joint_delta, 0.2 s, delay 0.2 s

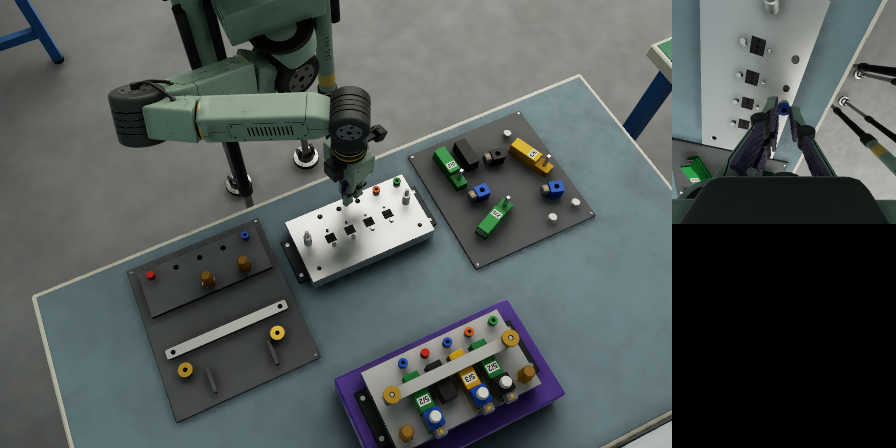R joints 73 113 -63 130 -56 95 -43, 535 2 89, -1 -1 -100, -96 -29 1, 14. Torso joints 573. Base. Camera 1079 -246 1149, -41 17 -90, 41 91 -2

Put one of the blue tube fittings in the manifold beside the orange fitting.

R447480486506479497552486 B500500500
